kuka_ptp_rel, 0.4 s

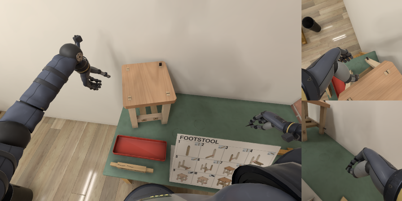R joints -40 44 37 81 110 -43 -57, 320 -589 202, 25 21 -94, 97 -6 25, 0, tips 15 36 124, 16 53 126, 6 45 63, -10 43 56, -22 42 51. L joints 58 19 -50 69 47 -86 119, 672 95 333, 14 -68 -72, -25 -72 64, 58, tips 15 -10 124, 21 -84 125, 4 -83 125, -12 -84 122, -28 -86 110. Torso joints 880. Base. Head -14 54. Camera 122 -18 842, 58 -14 -80, -24 -97 0

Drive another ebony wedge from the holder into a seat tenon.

R: PTP_REL {A1 0.92, A2 2.68, A3 -3.91, A4 9.55, A5 -2.72, A6 4.09, A7 11.16}
L: GRIP(57.9)
